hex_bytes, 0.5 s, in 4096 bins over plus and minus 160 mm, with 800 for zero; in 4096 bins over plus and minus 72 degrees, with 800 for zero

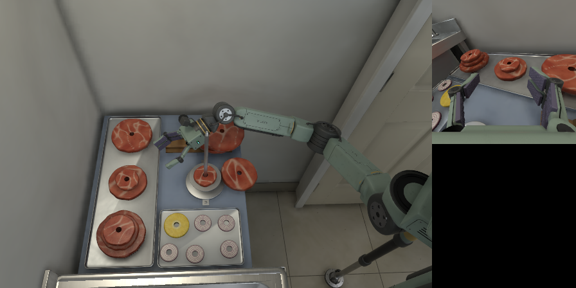R -133 980 587, -80 37 -47, -42 21 88, 93. Base. Camera 1089, 4 84 54, 100 -4 0

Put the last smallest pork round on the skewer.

919876BBC8256D261538F800800800
